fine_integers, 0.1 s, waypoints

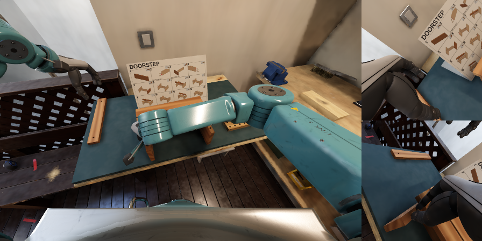R 342 135 162, 0 0 -100, 76 64 0, 0, tips 16 37 125, 16 57 126, 7 45 63. L 494 337 297, 0 0 -100, -100 5 0, 72, tips 15 -3 124, 21 -90 125, 4 -90 125. Base. Head 0 52. Camera 114 0 580, 62 0 -78, 0 -100 0
34214,13515,16247,-13236,-28470,35,0,1600,3689,12492,1608,5736,12558,664,4493,6348,49423,33712,29668,-21633,22777,-33,7164,1541,-342,12416,2147,-8989,12535,418,-9023,12544,0,0,0,-15,8990

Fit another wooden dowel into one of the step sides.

34209,13441,16238,-13339,-28457,-48,642,1598,3034,12494,1519,6329,12555,664,4493,6548,49414,33726,29628,-21682,22727,-27,7139,1551,-436,12415,2143,-9010,12534,422,-9044,12546,-5,8,2,81,8809
